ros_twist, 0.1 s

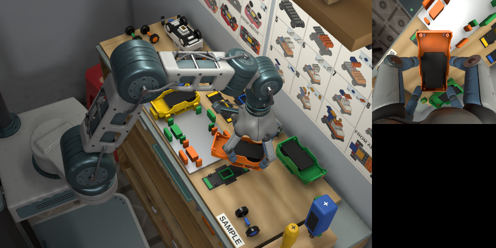R 513 -216 130, 0 -1 -100, 99 10 0, 91, tips 0 -54 156, 55 0 157, 0 55 157, -55 0 157. Base. Camera 51 -813 1135, 26 57 -78, 91 -42 0

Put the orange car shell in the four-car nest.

twist: {linear: {x: -0.085, y: 0.200, z: 0.003}, angular: {x: 0.00, y: -0.01, z: 1.41}}
gripper: {position: 0.076}
thumb: {thumb_x: 0.000, thumb_y: 0.000, thumb_z: 0.000}
index: {index_x: 0.000, index_y: 0.000, index_z: 0.000}
middle: {middle_x: 0.000, middle_y: 0.000, middle_z: 0.000}
ring: {ring_x: 0.000, ring_y: 0.000, ring_z: 0.000}
cmd_vel: {linear: {x: 0.000, y: 0.000}, angular: {z: 0.00}}
